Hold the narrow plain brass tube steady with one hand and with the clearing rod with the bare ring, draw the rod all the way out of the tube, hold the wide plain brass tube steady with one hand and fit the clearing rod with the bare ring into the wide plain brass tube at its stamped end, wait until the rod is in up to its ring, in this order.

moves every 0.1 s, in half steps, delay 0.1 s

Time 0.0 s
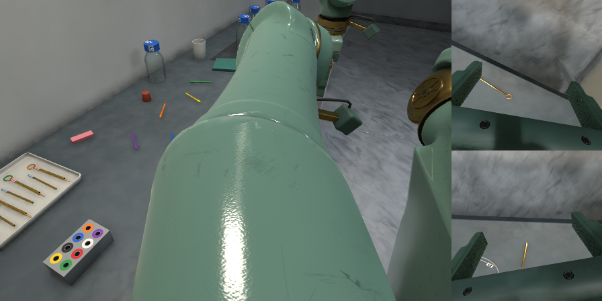C541 R558588419499600501477500403110e624507400 L514583319500600500477500403110e503524247

hold
Re510516516
Re524542538
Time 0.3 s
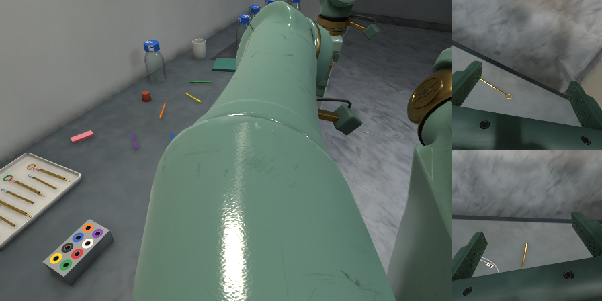C541 R558588419499600501477500403110e624507400 L513583319500600500477500403110e503524247

Re531562551 L502498499
Re527570552 L502498499
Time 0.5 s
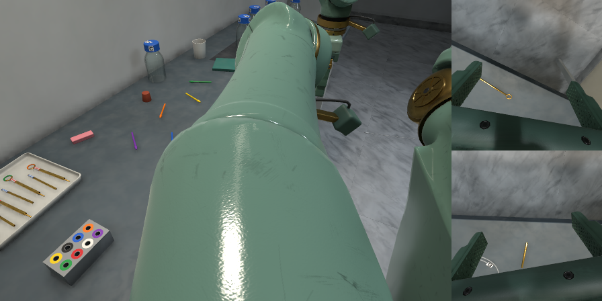C541 R558588419499600500477500403110e627511404 L513583319500600500477500403110e503524247

Re520572550
Re513572548
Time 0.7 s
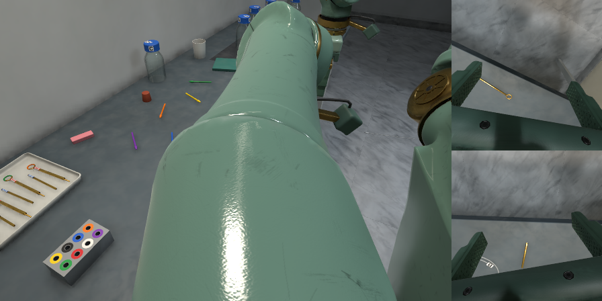C541 R558588419499600500477500403110e630518409 L514583319500600500477500403110e503524247

Re505572545
R500500500e499572540
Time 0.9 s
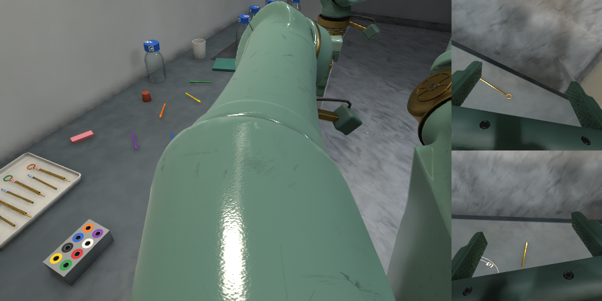C541 R558588419499600500477500403110e631526415 L513583319500600500477500403110e503524247

R500500500502498499500e496570536
Re492564531
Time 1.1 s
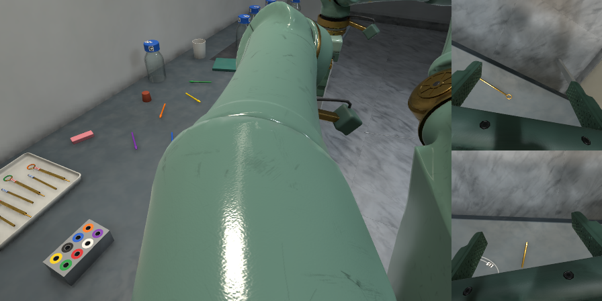C541 R558588419499600500477500403110e632534419 L513583319500600500477500403110e503524247

Re488562527
R500498500e485556524
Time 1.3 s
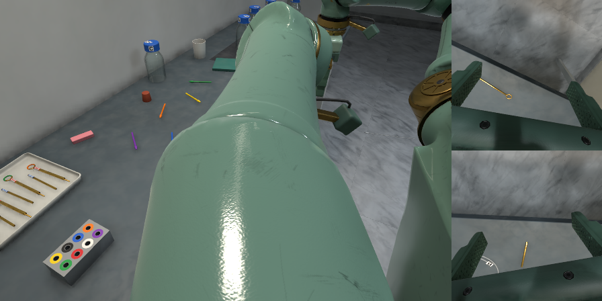C541 R558588419499600501478500403110e631541422 L513583319500600500477500403110e503524247

Re486554522
R499500498500500500460e483550519 L502500499500500500460
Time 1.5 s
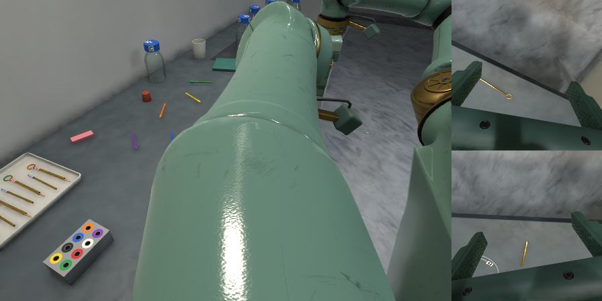C541 R558588419499600500478500403110e630547425 L513583319500600500477500403110e503524247

R492502490500496500460e480534516 L497500499502492499460
R477504478502490499461e466514516 L491502499508482499460
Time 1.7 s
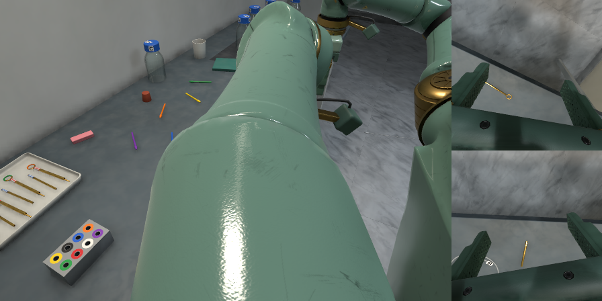C541 R558588419498600500478500402084e628553427 L514583319500600500477500403078e503524247

R461508463501484497500e447514523 L485502499514470497480
R446510449499478498500e417530529 L482504498517458494500
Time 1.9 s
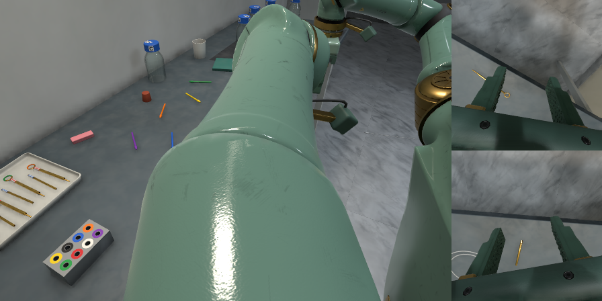C541 R555588416499600501482501402060e625555429 L512583319500600504486504401050e502525246

R434514439500472500500 L478506499520450491500
R424516429500468500500e369558525 L477506500522448490500
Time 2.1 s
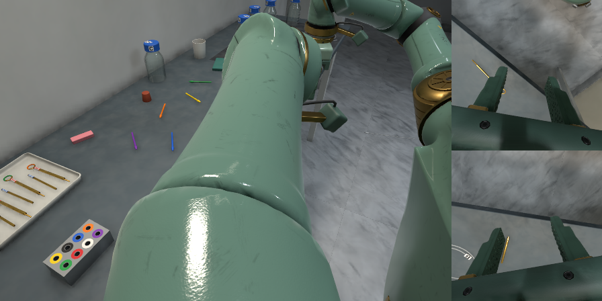C541 R549590410500600500491500400060e616558432 L510584319502599511503511401050e501528242

R417518421500466500500e361542509 L476504498523446488500
R412516419501464502500e366514494 L476504498524446483500
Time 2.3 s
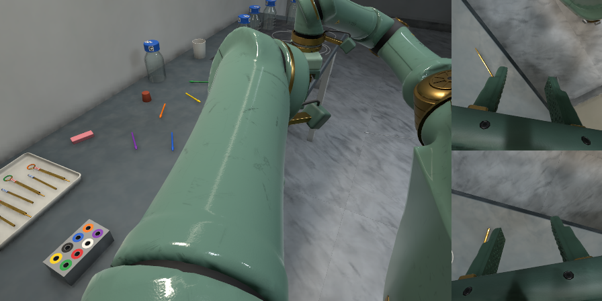C541 R540592402500600500504500400060e602564435 L507584319503598519523518404050e499531237

R414518418500462500500e376502485 L474504499523444481500
R414518418500462500500e383494476 L476504498522446477500
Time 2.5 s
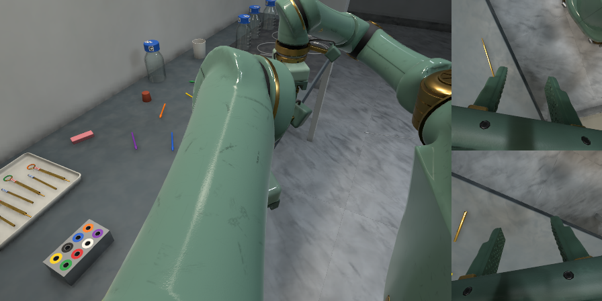C541 R531594394500600501517501401060e587566434 L505585319505596529543524413050e497535232

R414518418498464501500e391486467 L476504498523446475500
R414516418498464501500e396492458 L476504498522448473500
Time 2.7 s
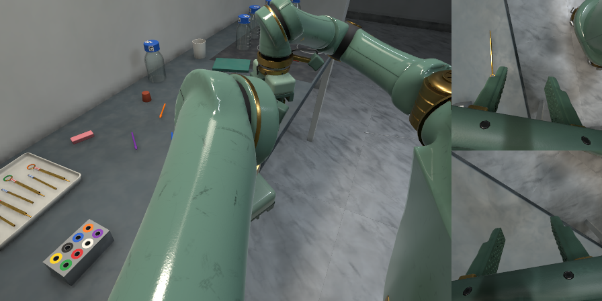C541 R521596385501600501531501405060e574565432 L502585319506593537562525426050e496540227

R412518419499462503500 L476504498522448471500
R411520417498462501500 L474502499521450469500
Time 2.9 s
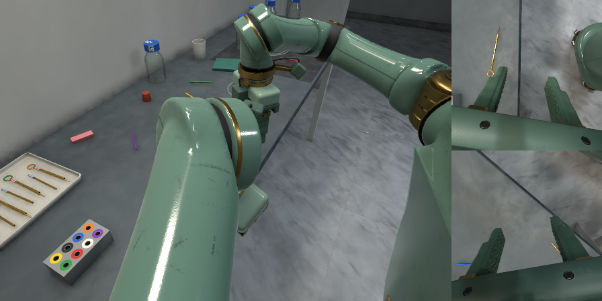C541 R512598376501600501544501410060e562564427 L499586319508588546578523442050e496544222

R414524420498464501500e408516433 L474502499520452467500
R418530423499466503500 L476502498520454465500
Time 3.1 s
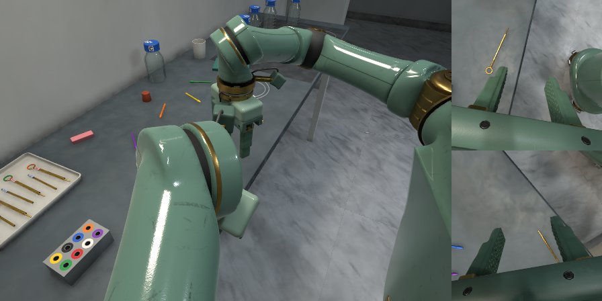C541 R502600367501600501556500417060e550565420 L496586319509584554590517459050e496549218

R430540434499468503500 L476502498520454461500
R447554451498470501500 L475502496519456459500
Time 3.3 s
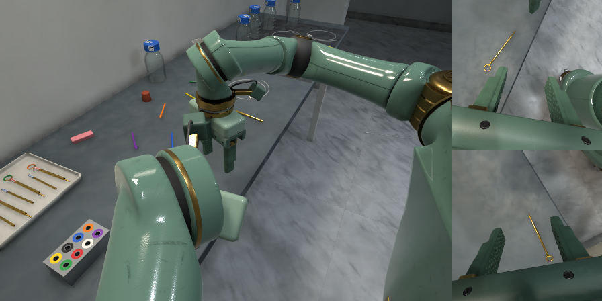C541 R493603359501600501566500425060e541567412 L493587319510578561597506476050e496554214

R463562468496474501500 L475502496519458459500
R479562484497482503500 L476502498519460457500
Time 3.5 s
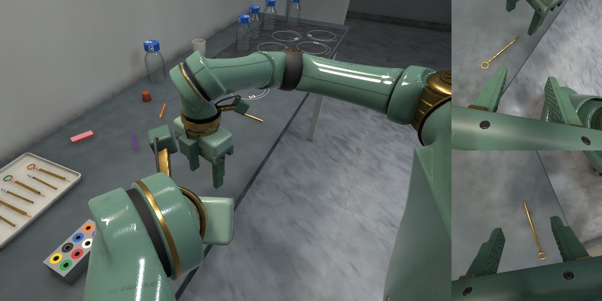C541 R488610354501600501574500432060e536572406 L490587318511572568599492493050e496559211

R492554494499490503500 L476500498520462455500
R498542501 L476500498519464453500
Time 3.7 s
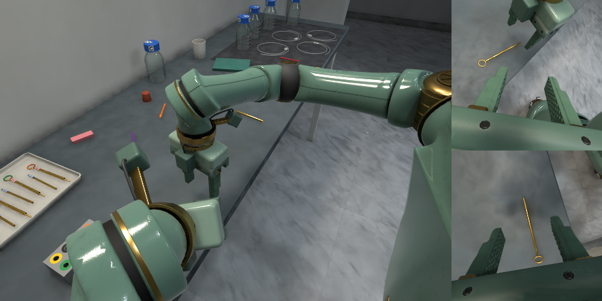C541 R487616353501600500577500437060e535578403 L488587318512565575597475506050e497564208

R502526499e505530496 L476502498519468451500
L475500496518470449500
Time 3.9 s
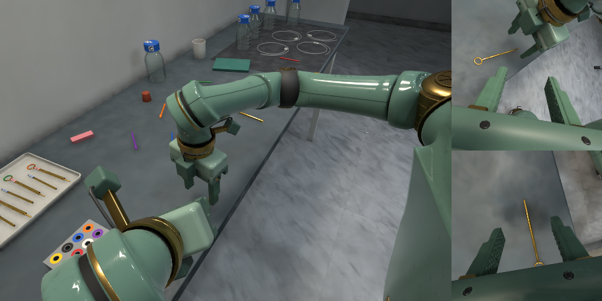C541 R486620353500600500578500437060e535582403 L485587318513558581589457516050e498568206

L475500496517470447500
L475500496517472447500
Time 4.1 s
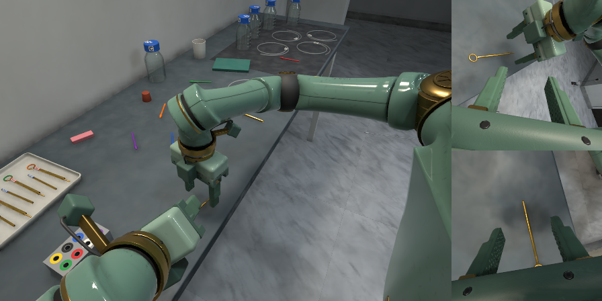C541 R486621353500600500578500437060e536584402 L482587318514550586576440522050e500573204

R501500502 L475500496517476447500
L475500496517478445500
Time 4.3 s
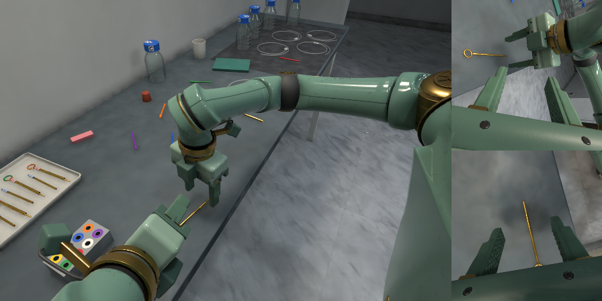C541 R486621353500600500578500437060e536584402 L479588317514541590560424525050e501577203

L475500496516480443500
L475500496518482443500
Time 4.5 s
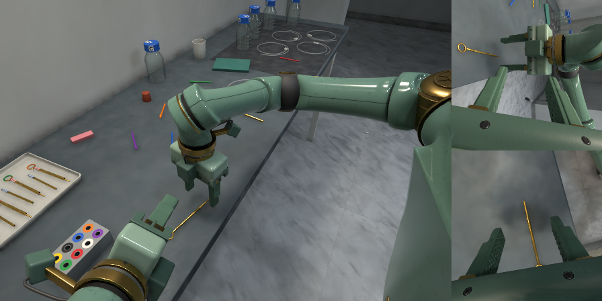C541 R486621353500600500578500437060e536584402 L476588317515533593541412525050e502581202

L475498494518486443500
L476498493517488441500
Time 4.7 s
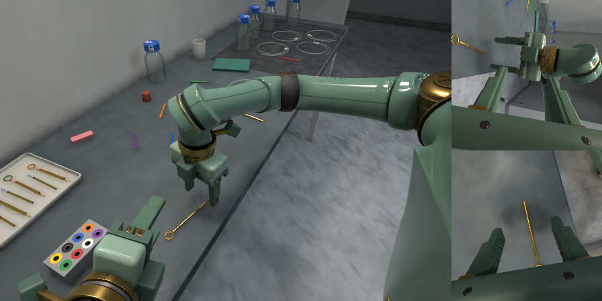C541 R486621353500600500578500437060e536584402 L473588316515524596519404521050e503585202

L476500493516492443500
L477500495515494446500
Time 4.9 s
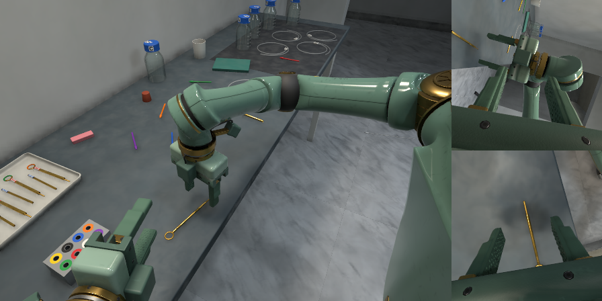C541 R486621353500600500578500437060e536584402 L471588315515514598496401515050e504589203

L480498497513496453500e503518509
L486498496510498462500
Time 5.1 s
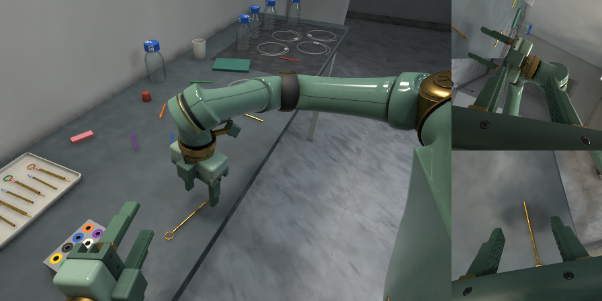C541 R486621353500600500578500437060e536584402 L468588315516506599477403510050e504592204

L490498497507498476500
hold
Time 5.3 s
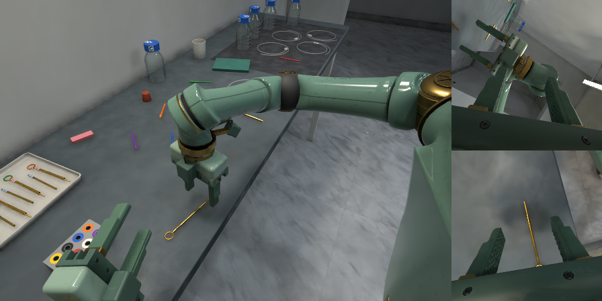C541 R486621353500600500578500437060e536584402 L466588315516501599465407507050e505593205

hold
hold
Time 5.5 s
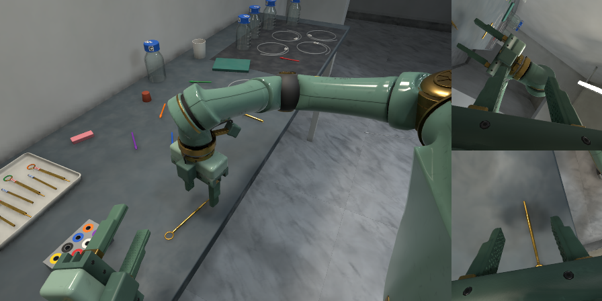C541 R486621353500600500578500437060e536584402 L466588315515500599463407506050e505594205

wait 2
R502498499
L504498499
hold
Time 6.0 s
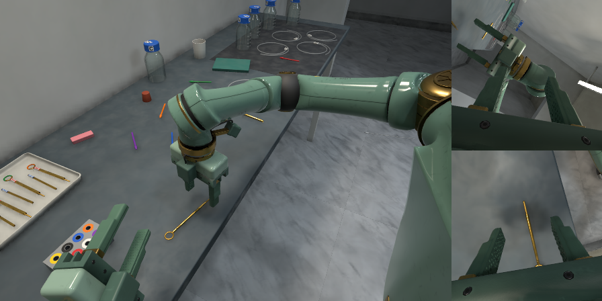C541 R486621353500600500578500437060e536584402 L466588315515500599463407506050e505594205

hold
hold
R494504489500500500476
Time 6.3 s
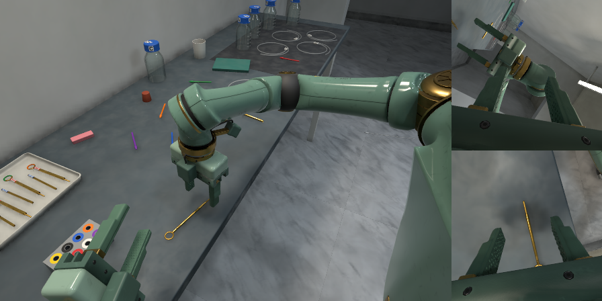C541 R486621353500600500578500437060e536584402 L466588315515500599463407506050e505594205

R487510481
R485516476
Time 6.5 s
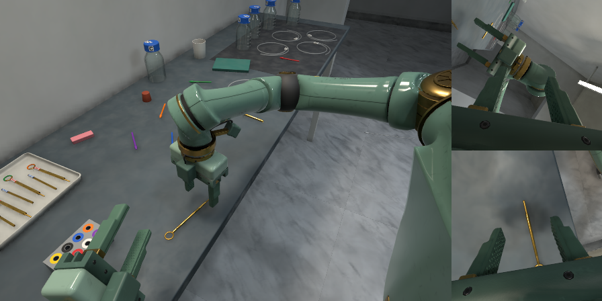C541 R486621352500600500578500437046e535585402 L466588315515500599463407506050e505594205

R485520476500502500500
R490518482
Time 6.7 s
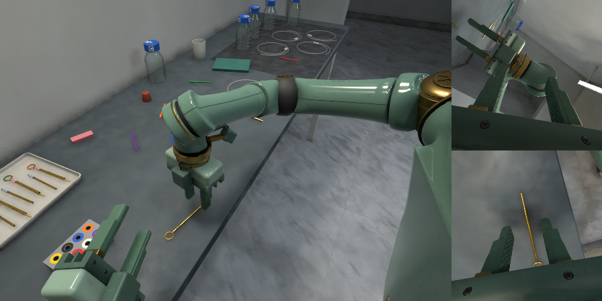C541 R484623349500600500578500437036e534586399 L466588314515500599463407506050e505594205

R495516491
R499508496
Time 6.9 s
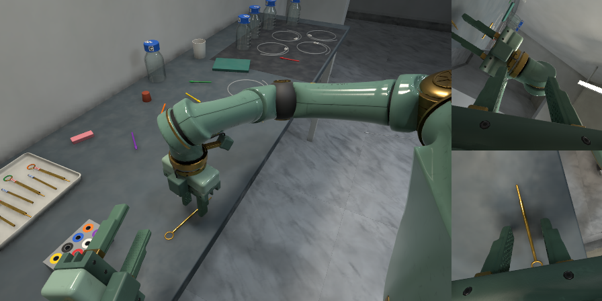C541 R483625347501600500577500436036e533587397 L466588314515500599463407506050e505594205

hold
hold
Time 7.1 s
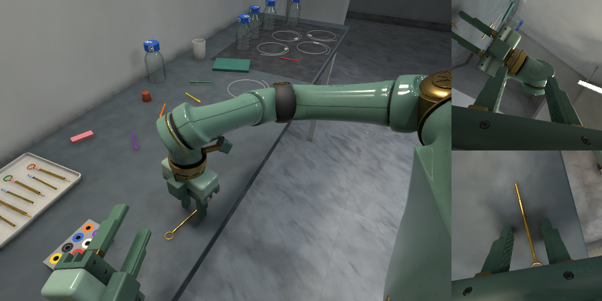C541 R482627347501600500577500436036e533588396 L466588315515500599463407506050e505594205

hold
R500502500500500500490
R500506500
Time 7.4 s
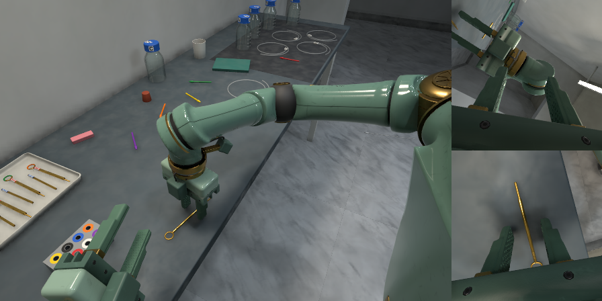C541 R482627347500600500577500436036e533588396 L466588314515500599463407506050e505594205

R499510498
R501510497501502502500
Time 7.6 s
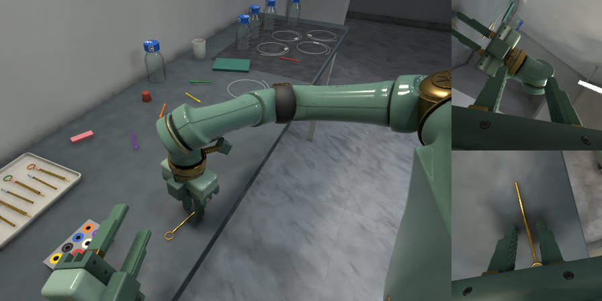C541 R482627347501600500577500436026e533589396 L466588314515500599463407506050e505594205

R501510497
R500510500
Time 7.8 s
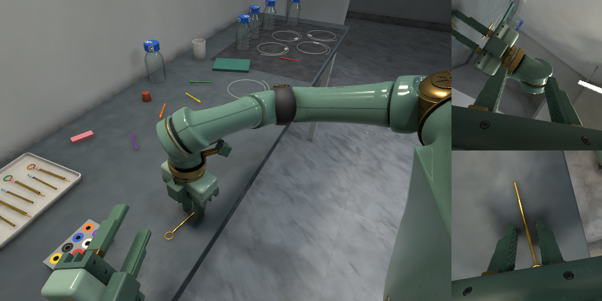C541 R482629347500600500577500436026e533589395 L466588315515500599463407506050e505594205

R502498499
hold
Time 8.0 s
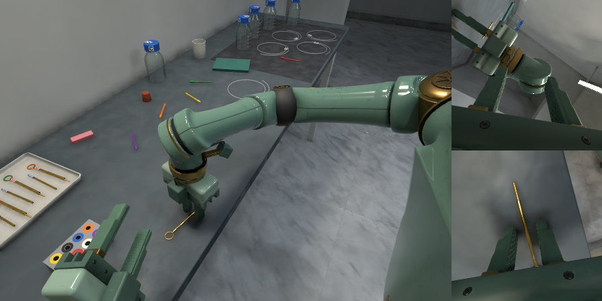C541 R482629347500600500577500436026e533590395 L467588315515500599463407506050e505594205

hold
hold
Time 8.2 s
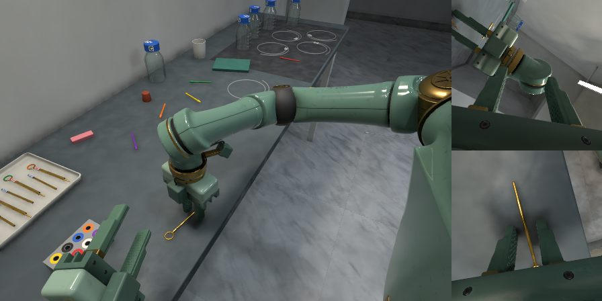C541 R482629347500600500577500436026e533590396 L466588315515500599463407506050e505594205

hold
R500500500
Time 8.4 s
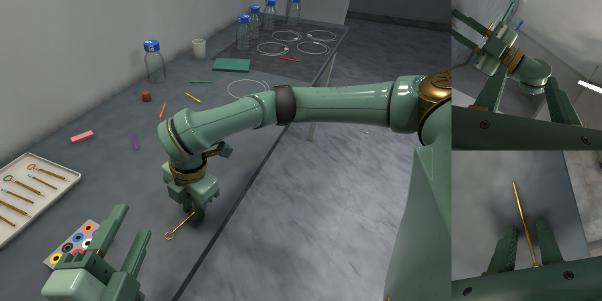C541 R482629347500600500577500436026e533590396 L466588315515500599463407506050e505594205

R500500500500500500474
hold
hold
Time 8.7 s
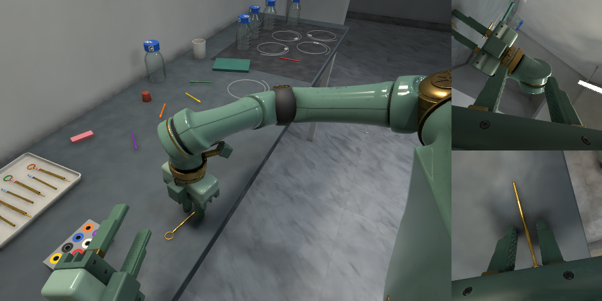C541 R482629347500600500577500436019e533590395 L466588314515500599463407506050e505594205

hold
hold
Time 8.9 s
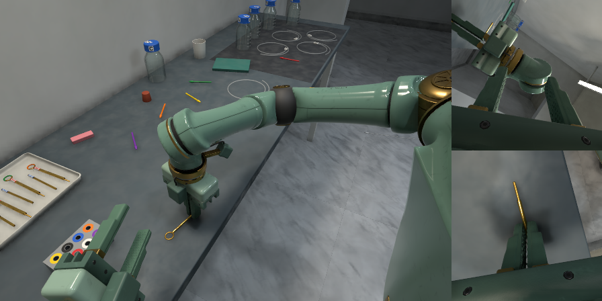C541 R482629347500600500577500436004e533590395 L466588314515500599463407506050e505594205

hold
R501480502500498500500
R501458502500494500500 L501500502500500500490
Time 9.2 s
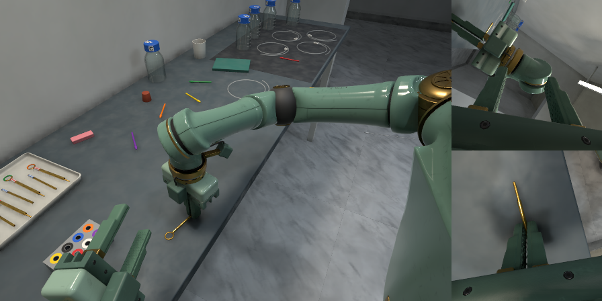C541 R482629347500600500577500436004e533590395 L466588314515500599463407506050e505594205

R499436503500482500500 L503512508
R495422504500470500500 L503524516
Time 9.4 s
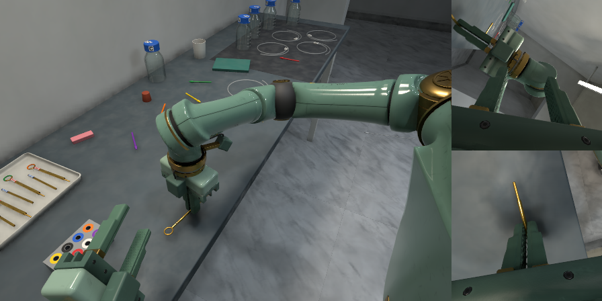C541 R482623347500600500579500439004e532586396 L466588315515500599463407506040e505594205

R485414512499462498500 L504534528
R476416521499460498500 L503534537
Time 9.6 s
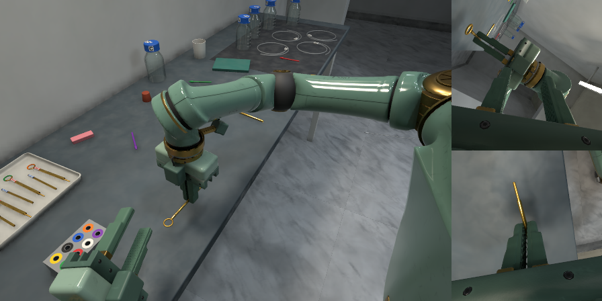C541 R481614348500600500586500449004e531581397 L467591317515500599463407506040e505596206

R471428525500464500500e490442497 L504526541
R473444525500470500500e495446498 L506516540
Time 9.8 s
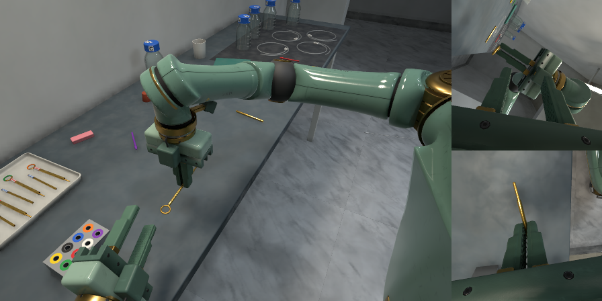C541 R478606350500600499593499463004e529574396 L467595321515500599463407506040e504598209

R478458521500478500500e496462495 L506508534500500500500
R482472515501484502500 L505502526
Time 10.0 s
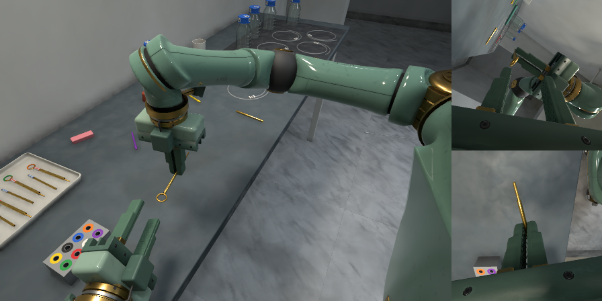C541 R475600353501600499596499473004e529568396 L467597326516500599463407506040e504599213

R490486508
L501498502
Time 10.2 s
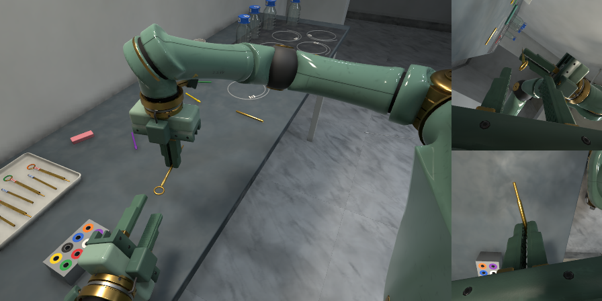C541 R473598354500600499597500478004e528566395 L468597328516500599463407506040e503599215

L502498499
hold
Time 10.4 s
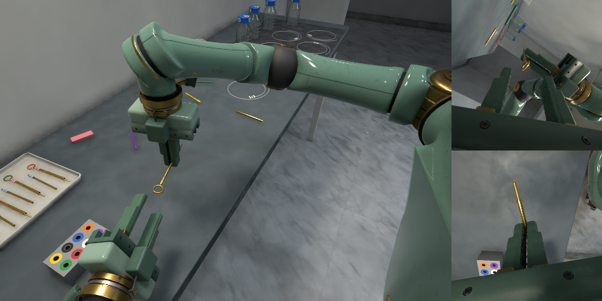C541 R473598354500600500597500478004e528566395 L468597328516500599463407506040e503599215

hold
L503500508502500512488
L504500518504500522500
